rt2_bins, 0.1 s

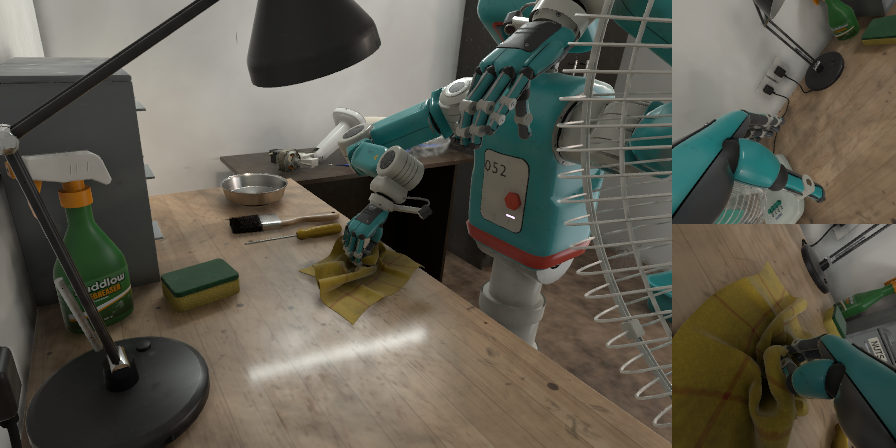R 298 -71 10, 1 0 -100, 98 22 1, 0, tips 14 45 71, 15 48 83, 3 40 80, -8 39 81, -18 40 72. L 356 207 278, 0 0 -100, -100 0 0, 63, tips 10 8 81, 14 -69 82, 3 -70 83, -8 -70 80, -19 -69 68. Camera 663 482 353, -45 -81 -39, -88 47 3

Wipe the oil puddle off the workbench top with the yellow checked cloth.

0 139 123 128 128 128 128 255 128 128 128 128 128 128 128 128 128 128 128 128 128 128 128 128 128 128 128 128 128 0 128 128 128 128 128 128 128 128 128 128 128 128 128 128 128
